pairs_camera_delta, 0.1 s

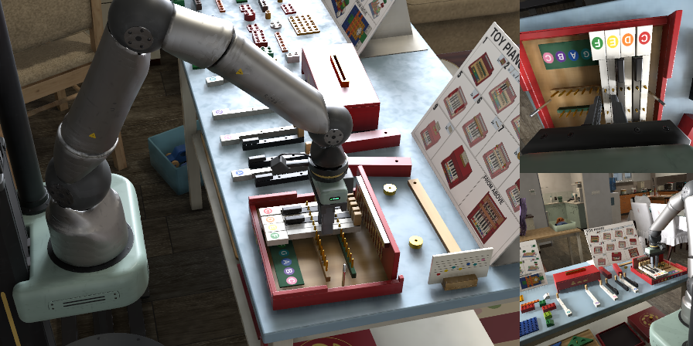R 122 92 1487, 2 78 63, -16 -62 77, 18. Base. Camera 1059, -1 -78 -63

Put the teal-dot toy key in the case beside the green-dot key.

position x=+0 y=-2 z=-2 grip=+8 | base forward=+0 left=+0 turn_left=+0.0
